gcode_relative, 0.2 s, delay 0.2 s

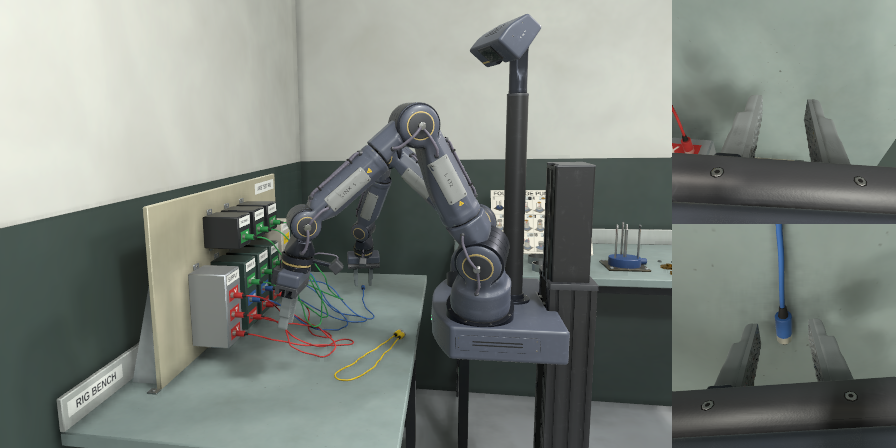R 438 -448 33, 7 -35 -93, 98 21 -1, 39. L 486 357 164, 21 0 -98, 0 100 0, 34. Base. Camera 137 1500 574, 20 -97 -16, -98 -20 -2

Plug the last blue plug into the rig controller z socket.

T1 G91 G1 X0.3 Y-0.3 Z-0.7
